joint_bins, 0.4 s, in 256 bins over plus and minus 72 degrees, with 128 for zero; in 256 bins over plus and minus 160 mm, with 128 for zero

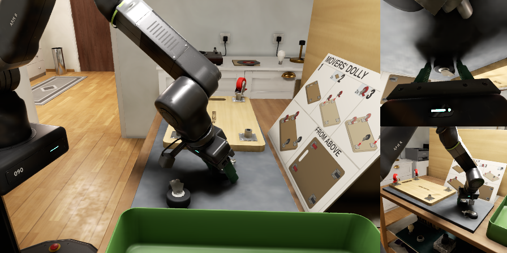R joints 1 54 75 43 40 94, 670 34 36, 31 43 -85, -81 59 0, 64. Torso joints 505. Camera 759 -538 400, -26 88 -40, 96 28 0

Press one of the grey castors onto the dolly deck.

127 127 128 126 129 130 83 128
